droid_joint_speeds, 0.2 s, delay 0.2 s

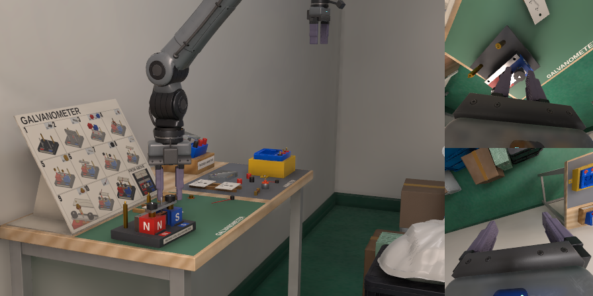R joints -30 108 15 103 -70 11 112, 392 -525 427, 0 0 -100, 0 100 0, 94. L joints 31 68 -78 68 -42 -3 -144, 312 576 90, 0 0 -100, -77 -63 0, 33. Torso joints 727. Base. Camera -483 1720 452, 49 -85 -18, -87 -50 1

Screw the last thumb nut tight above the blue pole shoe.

[0.00, 0.00, 0.00, 0.00, 0.00, 0.00, 0.00, 0.00, -0.26, -0.03, 0.40, -0.02, -0.11, -0.09, 1.76, 0.60, 0.000, 0.000, 0.000, 0.00]
